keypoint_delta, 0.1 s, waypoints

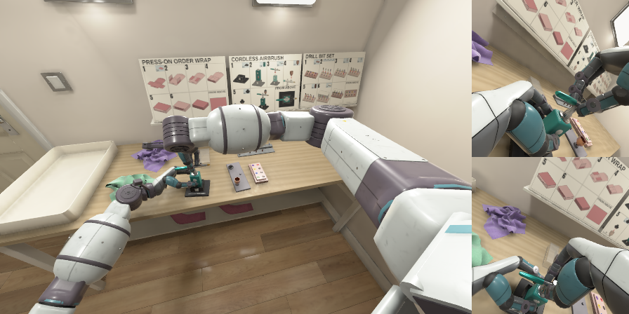R -185 454 486, -1 100 -1, -4 1 100, 7, tips 19 45 153, 29 70 153, 5 74 155. L -191 540 487, 97 26 5, 5 0 -100, 30, tips 22 -33 153, 30 -83 155, 6 -84 155. Camera 609, 0 64 77, 100 0 0

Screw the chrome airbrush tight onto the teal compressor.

R500499500494500509510500493t506527490i500487495m501486494 L500500497500500518500500490t502473492i499519495m500511496
